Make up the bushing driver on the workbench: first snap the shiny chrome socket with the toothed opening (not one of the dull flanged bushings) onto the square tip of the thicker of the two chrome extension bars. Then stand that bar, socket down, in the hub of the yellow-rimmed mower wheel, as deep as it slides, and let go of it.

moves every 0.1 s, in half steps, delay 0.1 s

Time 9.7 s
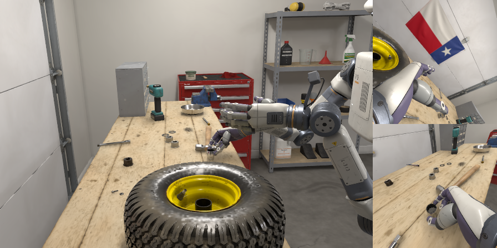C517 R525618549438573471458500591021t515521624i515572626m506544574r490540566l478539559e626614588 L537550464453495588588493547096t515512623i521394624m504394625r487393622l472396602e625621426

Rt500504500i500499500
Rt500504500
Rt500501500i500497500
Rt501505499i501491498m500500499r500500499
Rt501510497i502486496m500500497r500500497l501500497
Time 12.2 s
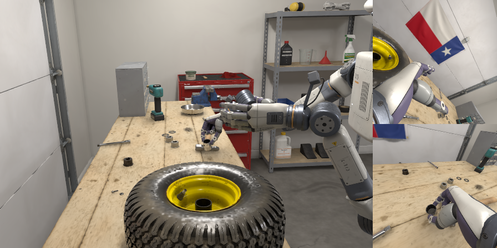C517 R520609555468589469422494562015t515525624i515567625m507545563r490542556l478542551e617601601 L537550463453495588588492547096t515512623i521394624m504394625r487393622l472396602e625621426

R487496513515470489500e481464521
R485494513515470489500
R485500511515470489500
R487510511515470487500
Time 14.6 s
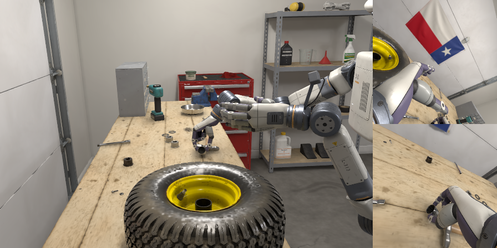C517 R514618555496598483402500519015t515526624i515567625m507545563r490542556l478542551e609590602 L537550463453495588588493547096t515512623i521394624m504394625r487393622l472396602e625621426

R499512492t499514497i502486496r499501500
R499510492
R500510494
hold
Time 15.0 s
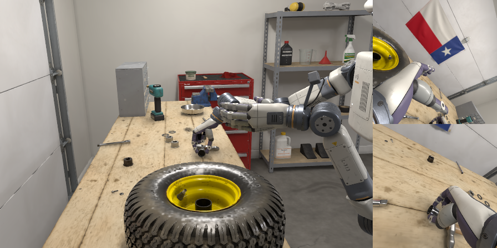C517 R514620554497598483402500519015t515526624i515567625m507545563r490543556l478542551e608591601 L537550463453495588588493547096t515512623i521394624m504394625r487393622l472396602e625621426

hold
hold
R498498500508496499500t501513497
R498492498516492501500
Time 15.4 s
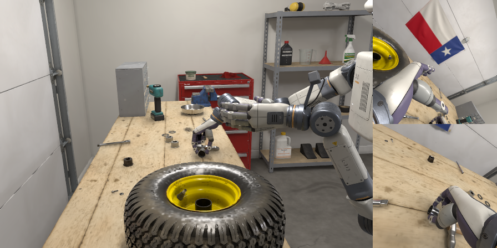C517 R514620553497599483402500519015t514525624i515567625m507545563r489543556l478542551e608591601 L537550463453495588588493547096t515512623i521394624m504394625r487393622l472396602e625621426

R498490496526488502500t501512497i502488497
R498490496532486502500i502489497
R498492494536484502500
R498496494536484502500
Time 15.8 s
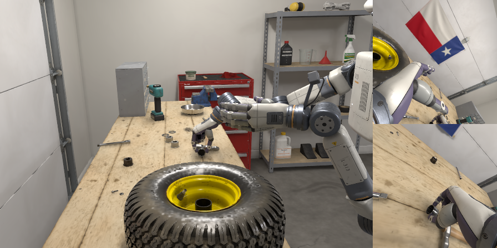C517 R513619554497600502401496510015t514525624i515567625m507545563r489543556l478542551e605589599 L537550464453496588588493547096t515512623i521394624m504394625r487393622l472396602e625621426

R498498496536484504500e481480491
R498502498538484502500t500502500i500499500l501500501
R498504498538484502500m500500502r500499502l501499502
R498506496536486502500i500498500m500500503
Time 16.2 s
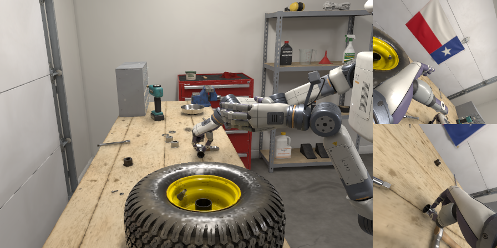C517 R513618554493596528400494497004t515533622i516560624m507545563r489543556l478542551e602585597 L537550463453495588588493547096t515512623i521394624m504394625r487393622l472396602e625621426

R498506498536486502500i500497500r500499502l501499502
R498506498538484502500t501501500m500500502
R498508500538484502500t501502500i500497500r500500501
R498510498536484502500t501503500
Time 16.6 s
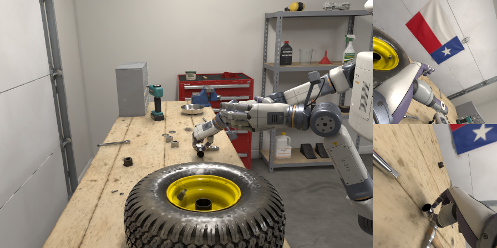C517 R512618554487585551401495485004t515533623i516560624m507544566r490542559l479541553e599582594 L537550463453495588588493547096t515512623i521394624m504394625r487393622l472396602e625621426

R498512500536484502500i501496499m500500501l500500501
R500516500536484502500
R500520502530488502500e496496494
R500522502520492501500
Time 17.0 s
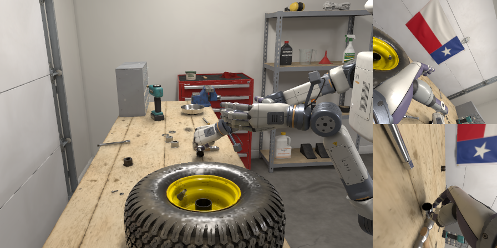C517 R512618554479569569404498473003t514534623i516560625m507544567r490542559l478541554e597581592 L537550463453495588588493547096t515512623i521394624m504394625r487393622l472396602e625621426

R500522502510496499500
R500522500504498498500
R502522500
R504522498t505501500
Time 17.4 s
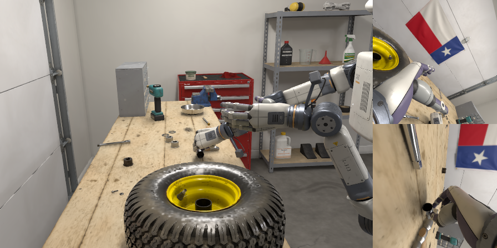C517 R512619552476563574405500470003t512534623i516561625m507544567r490542559l478541554e596581590 L537550463453495588588493547096t515512623i521394624m504394625r487393622l472396602e625621426

R504524494
R505526492
R505526488t505503500i501493499
R507528486t505504499i501492498m500500499r500500499l501500499
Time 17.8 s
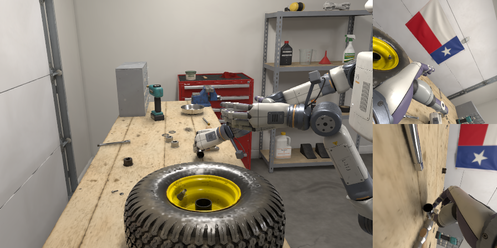C517 R512619552476563574404499471004t510534623i515562625m507544567r490542559l478541554e596581589 L537549464453495588588493547096t515512623i521394624m504394625r487393622l472396602e625621426

R507528484t506505499i502490497m500500498r500500498
R507526486m500500497r500501498l500501498
R507526490t509503500i501492498
R506526496t510504500i501492498m499500500
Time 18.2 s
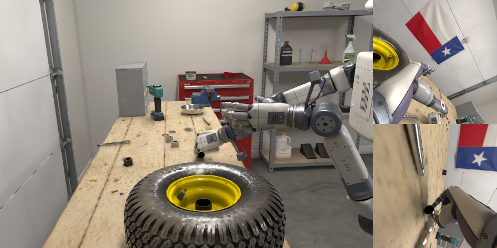C517 R513620549476563574405499470006t505533622i515563625m507545564r490542558l478541552e596582587 L537549463453495588588493547096t515512623i521394624m504394625r487393622l472396602e625621426

hold
Rt510503501i501492498m500500502r500499501l501499501
hold
R502522502t505502500i500496499l500500501
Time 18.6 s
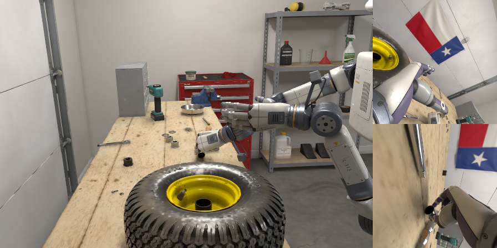C517 R513620548476563574405499470007t505532622i515563626m506544565r490542558l478541553e596582587 L538549463453495588588493547096t515512623i521394624m504394625r487393622l472396602e625621426

R502514502t500501500i500501500m500500499r500501499l500501499
R500504502t501500499i500502500
R498494502t502499500i500504500
R500476500496500500500t503489501i500512500m500500502r500500502l500499501
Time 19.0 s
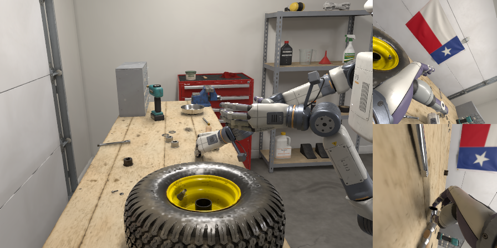C517 R513621549477564574405501470009t505530622i515565626m507544565r490543557l478542552e596582587 L537550464453496588588492547096t515512623i521394624m504394625r487393622l472396602e625622426

R502460500494500500500t506481502i500518500r500498503
R500460502486502497500t507484502m500499507r500499503l501498504
R496476506474502494500t506490501m500499507r500497504l500499502
R497492508465502490500t504496500r500498504l501498503
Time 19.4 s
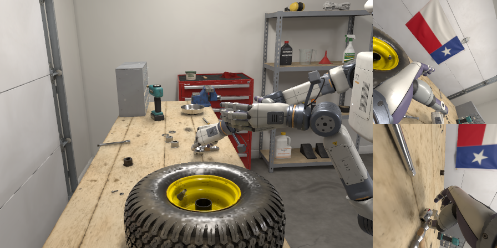C517 R513614549479569569404499471035t511513624i515582626m507543570r490541560l478540555e596580589 L537550463453495588588493547096t515512623i521394624m504394625r487393622l472396602e625621426

R499498510461504488500m500500503l501499503e512498529
R499498510459504491500t502499500r500500502
R497496508459504491500
R497498510461502490500r500501501l500500502
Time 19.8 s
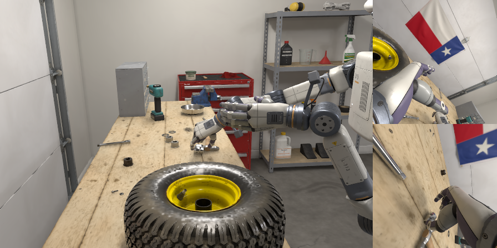C517 R513614550485587548404498473038t515510624i515583626m507543574r490539564l479539558e598580595 L537550464453496588588493547096t515512623i521394624m504394625r487393622l472396602e625621426

R497500510461502490500r500501501
R497500512461504490500
R497498510461504490500r500500501
R499500510461502490500
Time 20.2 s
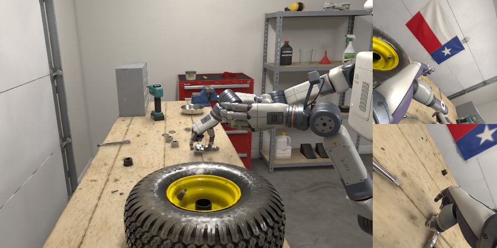C517 R512614551492597522403498476038t515510625i515583626m507543574r490540566l479539559e601582599 L537550464453496588588493547096t515512623i521394624m504394625r487393622l472396602e625621426

R499500510459502491500
R497502512459504491500
R497502510461504490500
R497502510461502490500
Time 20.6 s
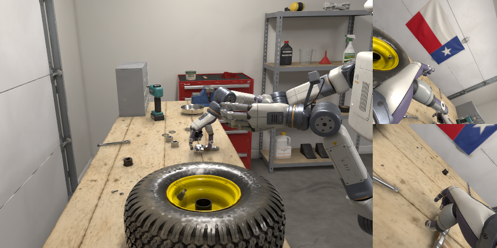C517 R512614552499600494402498479038t515510625i515583626m507543574r490540566l479539559e605584603 L537550464453496588588493547096t515512623i521394624m504394625r487393622l472396602e625621426

R499502510461502490500
R497502512459504491500
R499504510461504490500
R497502508465502492500
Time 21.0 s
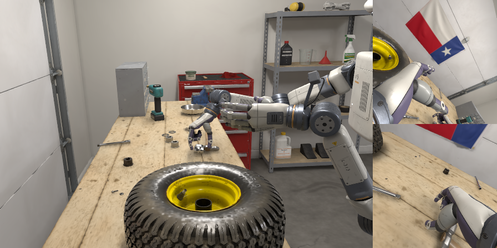C517 R512614553505594467402499481038t515510625i515583626m507543574r490540566l479539559e608587604 L537550463453495588588493547096t515512623i521394624m504394625r487393622l472396602e625621426

R498502506474502494500
R498502504482502495500
hold
hold
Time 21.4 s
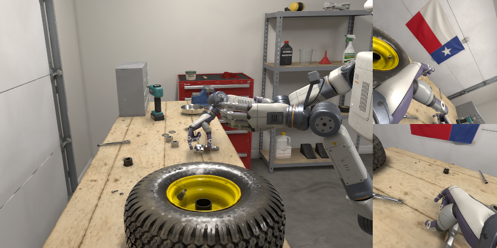C517 R512615554509587451402500482038t515510625i515583626m507543574r490540566l479539559e609590604 L537550464453496588588493547096t515512623i521394624m504394625r487393622l472396602e625621426

hold
R500500504506502500500
R501500510514506501500
R499498518522510503500e499484516
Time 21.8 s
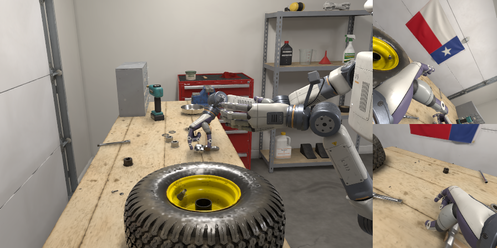C517 R512615554508588453401500483038t515510625i515583626m507543574r490540566l479539559e609590604 L537550463453496588588493547096t515512623i521394624m504394625r487393622l472396602e625621426

R499498522526512502500
R498498524530512502500
R499502522530512502500
R497502522530514502500
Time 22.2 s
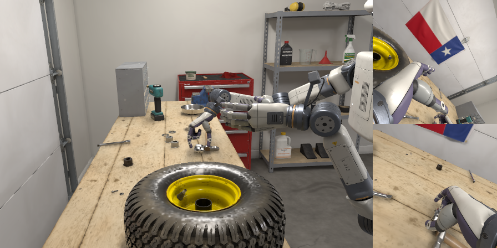C517 R511615559504595470400501492038t515510625i515583626m507543574r490540566l479539559e609587607 L537550464453495588588493547096t515512623i521394624m504394625r487393622l472396602e625621426

R497500522530514502500
R499500518526510502500
R499500512518506503500
R499500508510504501500
